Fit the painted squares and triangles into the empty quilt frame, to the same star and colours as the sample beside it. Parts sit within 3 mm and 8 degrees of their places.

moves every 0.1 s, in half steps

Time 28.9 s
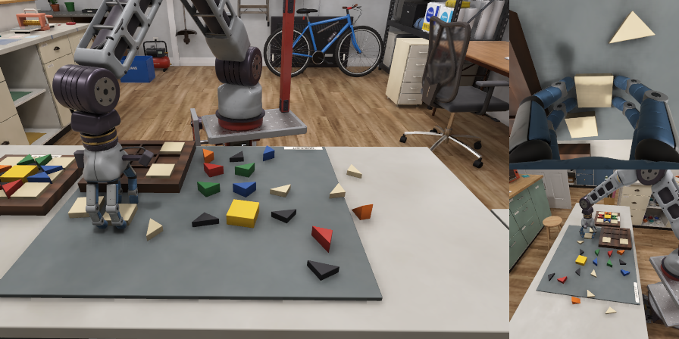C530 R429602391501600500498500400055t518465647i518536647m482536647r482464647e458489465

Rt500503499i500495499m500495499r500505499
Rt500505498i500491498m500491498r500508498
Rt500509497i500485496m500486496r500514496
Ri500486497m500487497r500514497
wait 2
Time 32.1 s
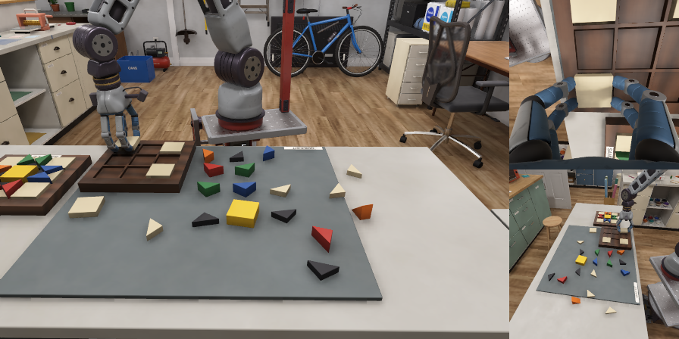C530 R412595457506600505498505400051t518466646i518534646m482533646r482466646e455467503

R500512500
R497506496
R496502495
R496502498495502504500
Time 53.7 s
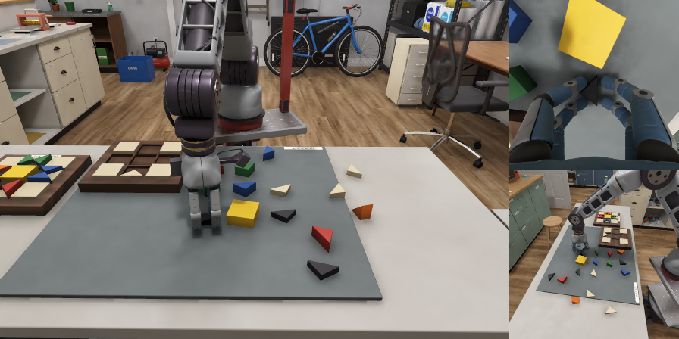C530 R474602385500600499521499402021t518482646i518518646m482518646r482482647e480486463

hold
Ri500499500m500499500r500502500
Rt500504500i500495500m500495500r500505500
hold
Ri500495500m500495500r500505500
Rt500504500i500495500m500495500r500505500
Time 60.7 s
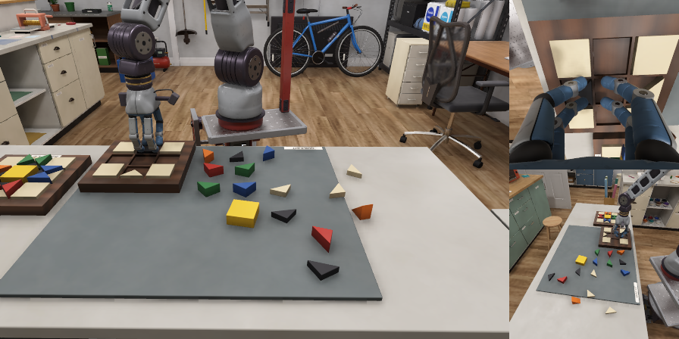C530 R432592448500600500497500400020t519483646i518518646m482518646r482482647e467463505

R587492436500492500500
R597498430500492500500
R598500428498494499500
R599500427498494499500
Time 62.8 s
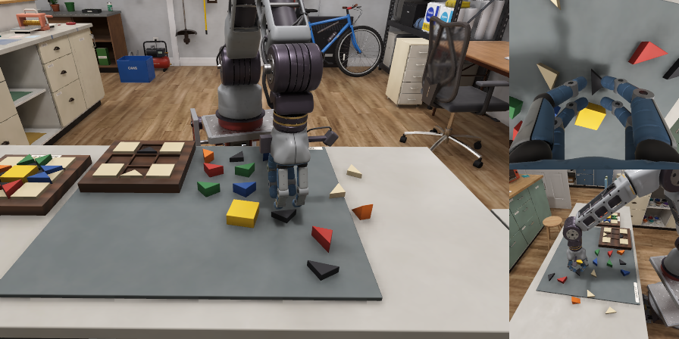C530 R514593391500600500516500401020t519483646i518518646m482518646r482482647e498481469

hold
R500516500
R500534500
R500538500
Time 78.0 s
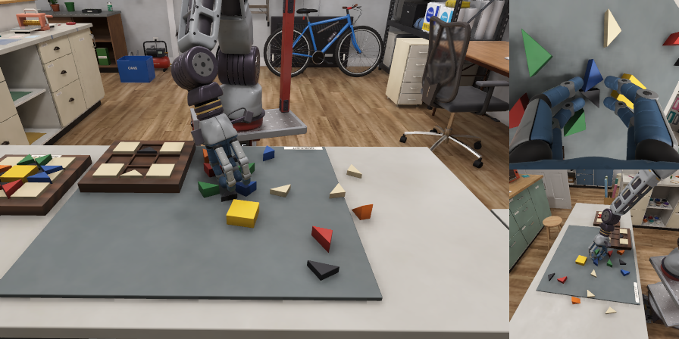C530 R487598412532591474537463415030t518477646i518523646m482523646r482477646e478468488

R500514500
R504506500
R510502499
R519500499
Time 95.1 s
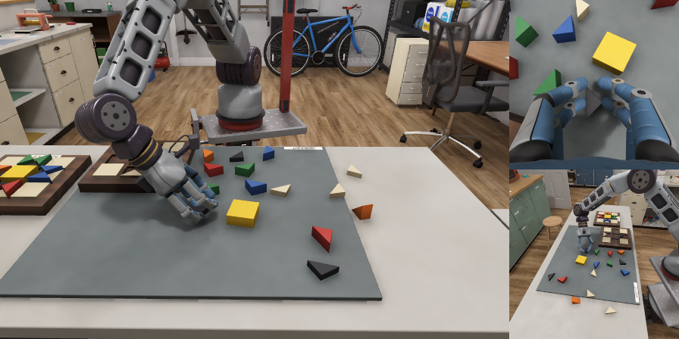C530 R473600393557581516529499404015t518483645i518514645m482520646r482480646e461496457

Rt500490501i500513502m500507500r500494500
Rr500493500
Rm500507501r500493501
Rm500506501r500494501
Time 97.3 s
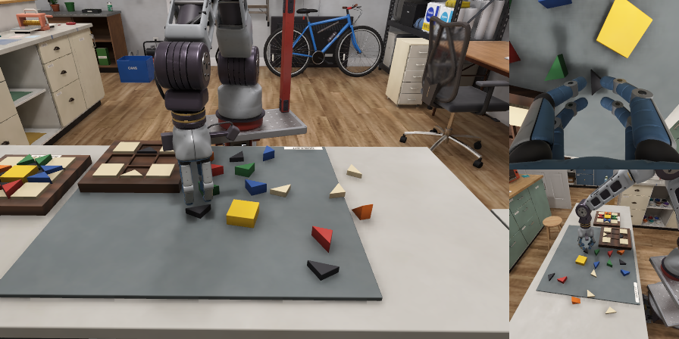C530 R470594394501600500527499404019t518482646i518517647m482518646r482482646e478478472

hold
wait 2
R500516500500502500500
R500532500
R500538500
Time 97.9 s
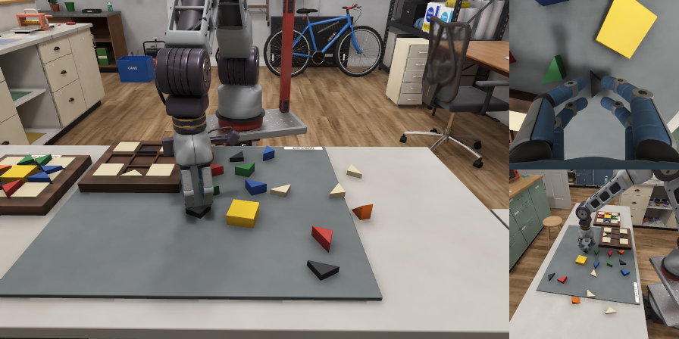C530 R470597394500600500527500404020t518482646i518518647m482518646r482482646e478479470

R499530502
R500520500
R500512500
hold
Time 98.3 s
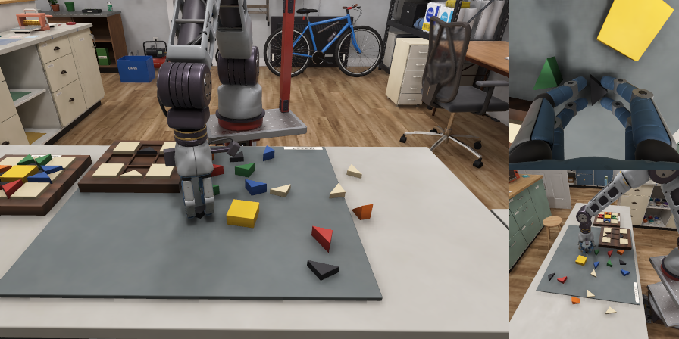C530 R470602394500600500527500404020t518482646i518518647m482518646r482482646e478481468

hold
Rt500501500i500498500m500499500r500501500
R500500500t500504500i500495500m500496500r500504500
Ri500495500
Rt500504500i500495500m500496500r500504500
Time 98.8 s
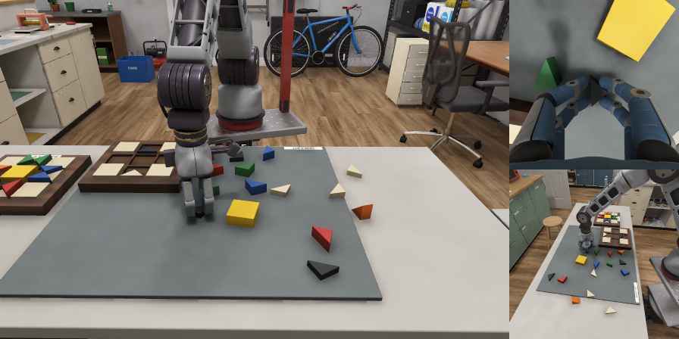C530 R469602394500600500527499404013t518485646i518514647m482515646r482484646e478481468

Rt500504500i500494500m500496500r500504500
Rt500504500m500496500r500504500
Rt500499500i500499499m500498500r500501500
Rt500503498i500494497m500495498r500504498
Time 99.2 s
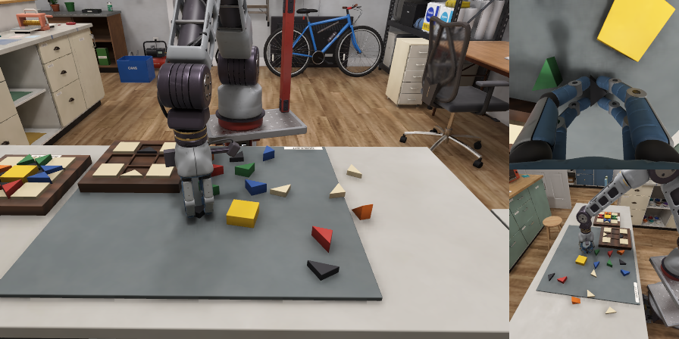C530 R470602394500600500527499404008t518487647i518512647m482513647r482486647e478481468

Rt500507497i500489495m500491496r500509496
Rt500510496i500486494m500487494r500513494
Ri500487495m500488495r500512495
hold
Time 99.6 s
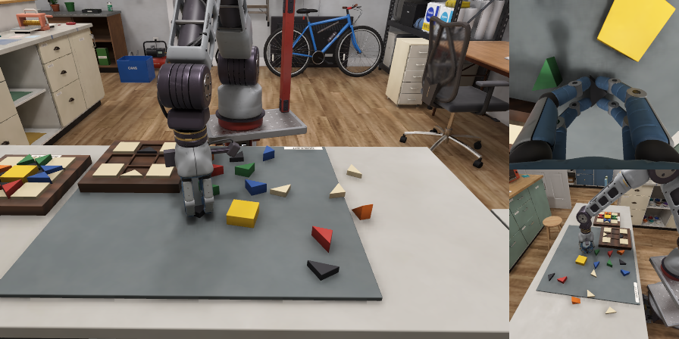C530 R470602394500600500527499404005t518488646i518510646m482511646r482488645e478481468

hold
R500488500m500489496
R500474500
R496460503500502500500
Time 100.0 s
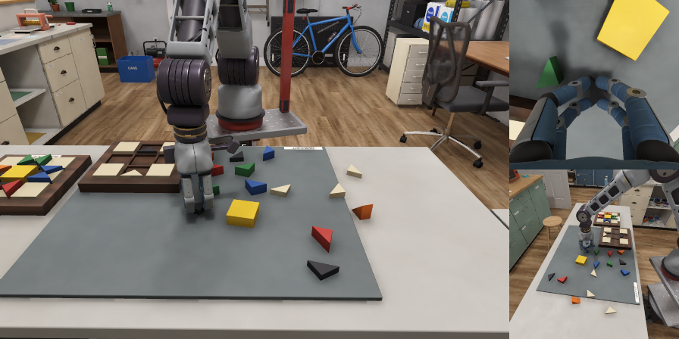C530 R470599394500600499527499404005t518488646i518510646m482511646r482488645e478480470

R491454509
R469456527498506499500
R446468548499510497500
R425482566500514496500
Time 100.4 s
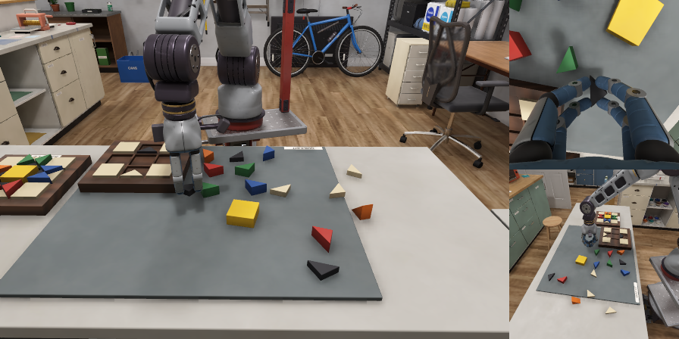C530 R463591400501600499522498403005t518488646i518510646m482511646r482488645e475475477

R414494578502518496500
R407500583502520496500
R407500583502518496500
R410500581502516496500
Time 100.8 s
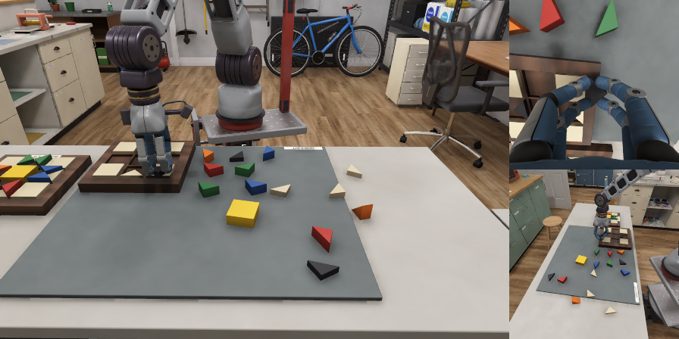C530 R443590417505600499509498400005t518488646i518510646m482511646r482488645e467470488

R418502576502516496500
R435506560501514498500
R455508541500510500500
R477508522
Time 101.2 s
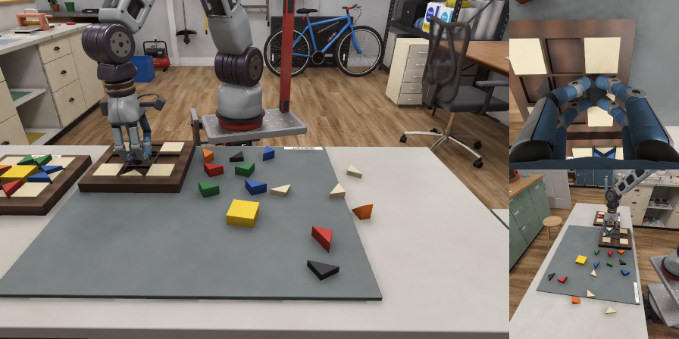C530 R429591430507600498498498400005t518488646i518510646m482511646r482488645e461468494

R489506508502502501500
R496504503
hold
hold
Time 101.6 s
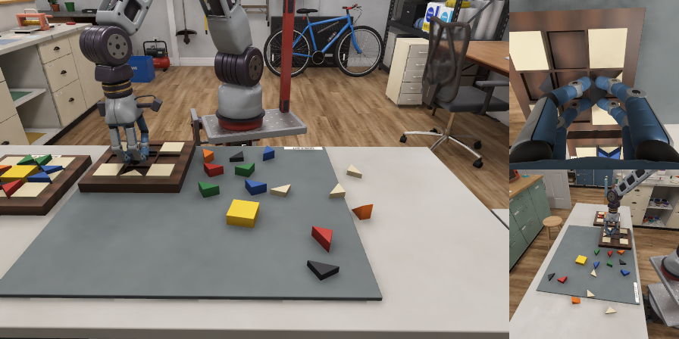C530 R427592431506600499497499400005t518488646i518510646m482511646r482488645e461469494

hold
hold
R501512498
R502522496
R501522498
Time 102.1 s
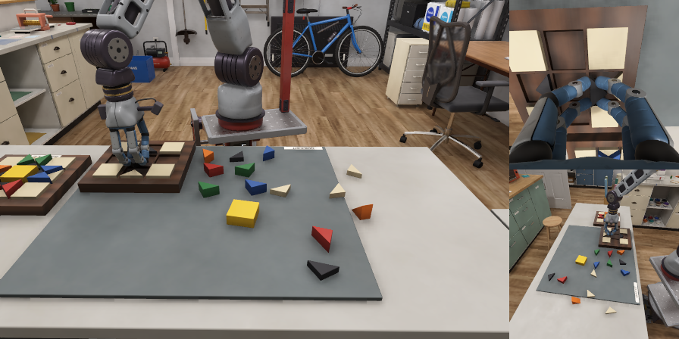C530 R427594431506600499497499400005t518488646i518510646m482511646r482488645e460469492

R500514500498500499500
R499508502499500502500m500489495r500510496
R499504502
R502502501501500507500
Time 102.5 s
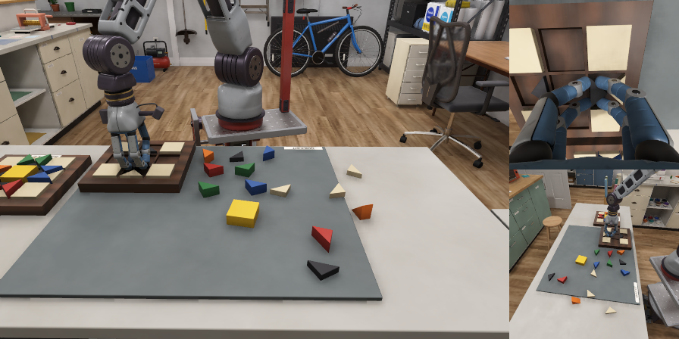C530 R427596431505600499498499400005t518488646i518510646m482511646r482488645e459470492

R502502501500500509500
R504500502499500506500
R501500503501500503500t500506497i500491496m500492496r500508497
Rt500502499i500497499m500497499r500503499
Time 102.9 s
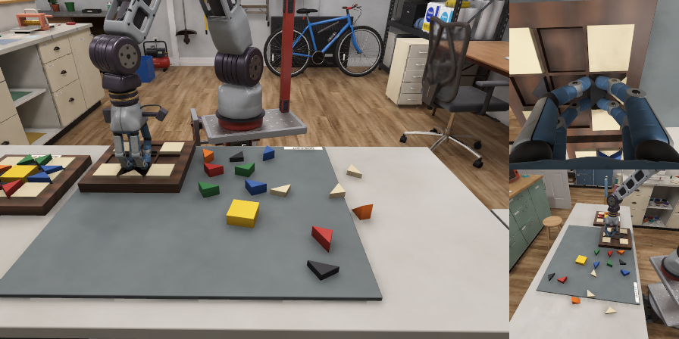C530 R427597432501600499497499400005t518488646i518510646m482511646r482488645e461469492

Rt500499500i500501500m500501500r500499500
hold
Rt500499500i500501500r500499500
Rm500501500r500499500
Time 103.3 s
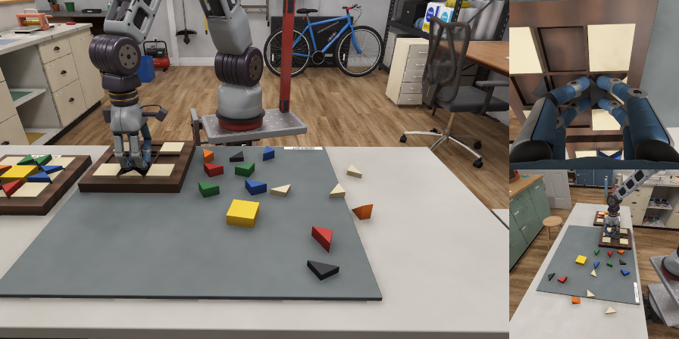C530 R427597432501600499498499400010t518486646i518512647m482513646r482486646e461469492

Rt500497500i500503500m500503500r500497500
Rt500497500i500504500m500504500r500497500
hold
Ri500504500
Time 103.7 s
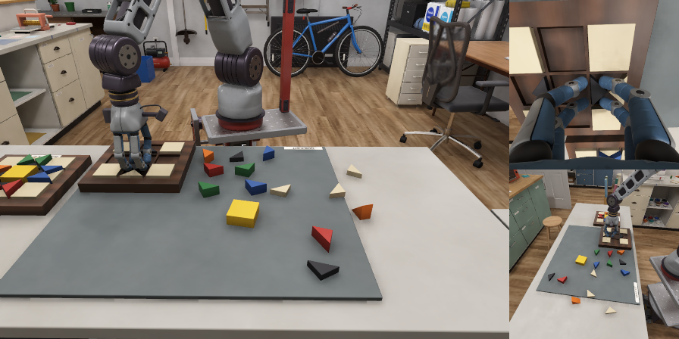C530 R427597432501600499498499400016t518483646i518515647m482516646r482483646e461469492

Rt500499500
Rm500501500
Rr500499501
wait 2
R503492499
R506482501500496500500
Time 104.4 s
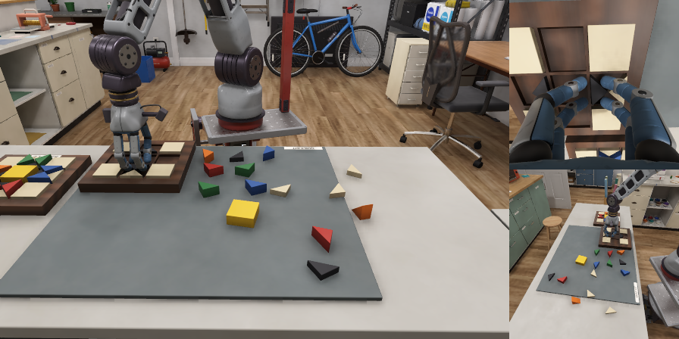C530 R428596432501600499498499400019t518483646i518518647m482518646r482482647e461469492

R525476509500488500500
R548476517500480500500
R579482527500468500500
R600492534500456500500
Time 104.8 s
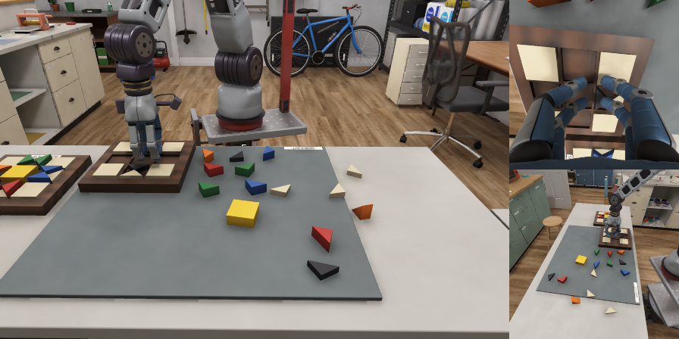C530 R438591435501600499513499401019t518483646i518518647m482518646r482482647e468465499

R610496540500452500500
R613498539500452500500
R615500540500450500500
R613502539501450498500
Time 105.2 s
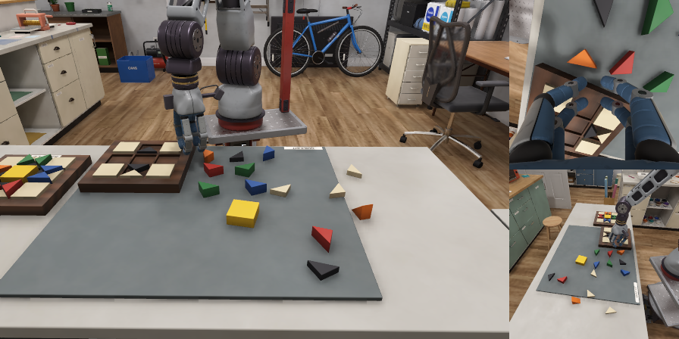C530 R462591444500600499548499412019t518483646i518518647m482518646r482482647e479461508

R609502539501454498500
R600502534501458498500
R579506527501466498500
R556510519501476498500
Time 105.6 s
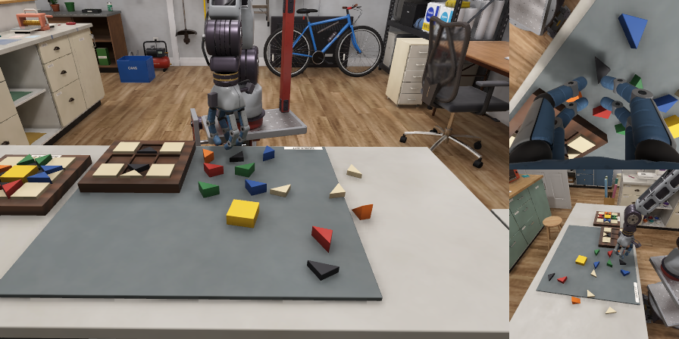C530 R483592452500600499573500431019t518483646i518518647m482518646r482482647e485459515

R531510510501486498500
R512508502
hold
R500502500500500500500
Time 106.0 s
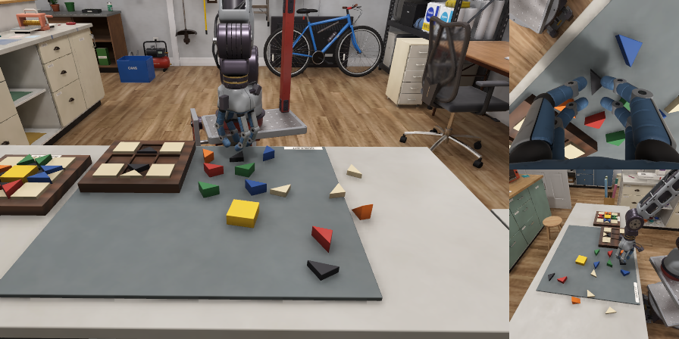C530 R487594453500600500577499436019t518483646i518518647m482518646r482482647e486459515

R500500500
hold
hold
R500516500
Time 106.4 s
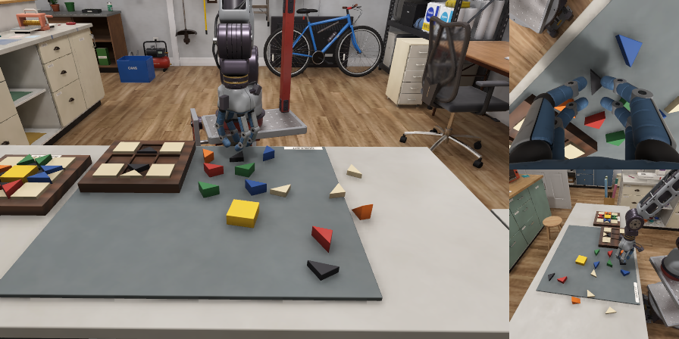C530 R487594453500600499577499436019t518483646i518518647m482518646r482482647e486459515

R500532500
R500538500
R499532502498498499500
R500522500
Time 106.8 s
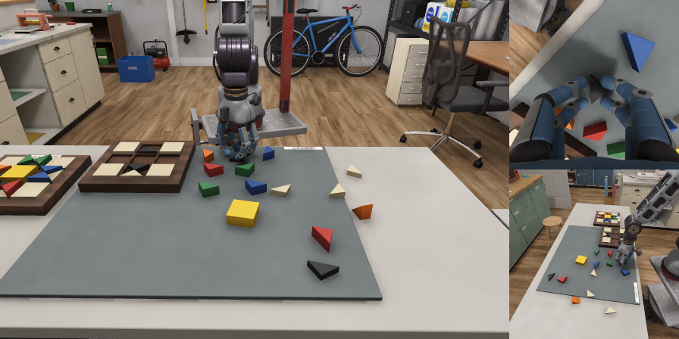C530 R487601454501600499577499437019t518483646i518518647m482518646r482482647e486461508

R500512500
hold
hold
Rt500501501i500498500m500499501r500502500
Rt500504501i500494500m500496501r500505500
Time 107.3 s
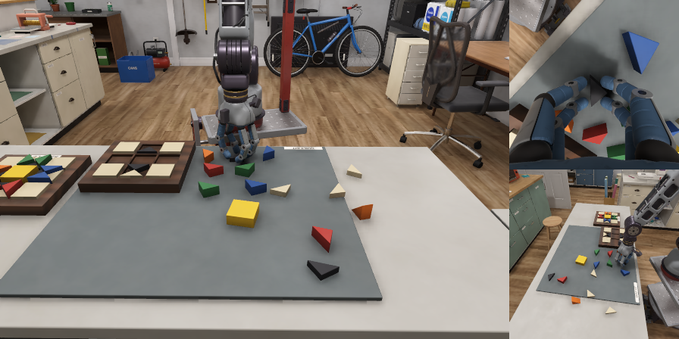C530 R487602454501600499577499437018t518483647i518517647m482517647r482483647e486461506

Rt500505500r500505500
Rt500506500i500494500m500494500r500506500
Rt500506500i500494500m500494500r500506500
Rt500501499i500498499m500498499r500501499
Rt500504498i500493497m500493497r500506497
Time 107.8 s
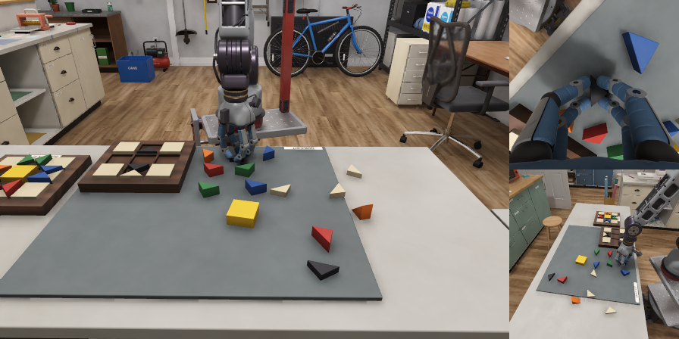C530 R487602454501600499577499437008t518488648i518512648m482513648r482488647e486461506

Rt500507496i500489494m500488494r500511495
Rt500510496i500486494m500486494r500514494
hold
Rt500509496i500488495
